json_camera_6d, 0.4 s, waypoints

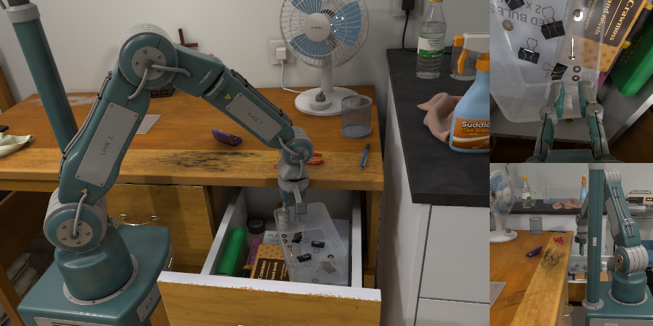R 114 131 1035, 4 83 55, -99 10 -9, 14. Camera 1514, -11 -85 -51
{"arm": {"position": [0.114, 0.131, 1.035], "rotation": [0.135, 0.542, -0.830, -0.990, 0.105, -0.092], "gripper": 0.014}}

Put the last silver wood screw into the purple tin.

{"arm": {"position": [0.119, 0.215, 1.091], "rotation": [0.133, 0.534, -0.835, -0.990, 0.103, -0.093], "gripper": 0.014}}
